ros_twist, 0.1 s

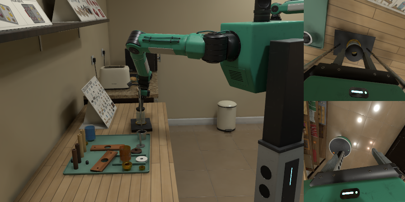R 374 -445 1348, 0 0 -100, 0 -100 0, 110. L 677 346 981, 6 16 -99, 93 -36 0, 56. Camera -974 1066 1555, 86 -42 -29, -44 -90 -3

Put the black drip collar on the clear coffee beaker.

right_twist: {linear: {x: 0.001, y: -0.004, z: -0.001}, angular: {x: 0.00, y: 0.00, z: 0.00}}
right_gripper: {position: 0.110}
left_twist: {linear: {x: 0.001, y: -0.002, z: -0.020}, angular: {x: 0.00, y: 0.00, z: 0.00}}
left_gripper: {position: 0.051}
